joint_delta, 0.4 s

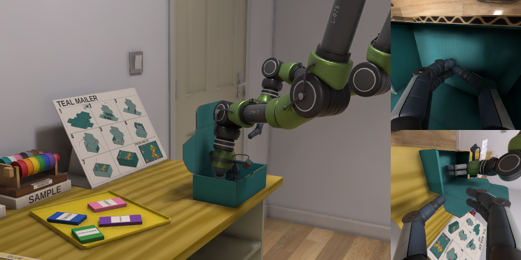R joints 8 12 85 18 -95 -102, 542 -137 170, -2 84 -54, -13 53 84, 38, tips 0 -28 146, 12 27 147, -12 27 147. L joints -21 10 70 -15 -83 -61, 510 38 16, 11 -42 -90, -6 90 -42, 0, tips 0 2 141, 12 -10 147, -12 -10 147. Torso joints 801. Base. Camera -248 1217 478, 59 -78 -20, -80 -60 1

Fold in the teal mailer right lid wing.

R544568395589493451520t500490499i500510499m500510499 L499500491499508504514t500519507i500500500m500500500 B500500500
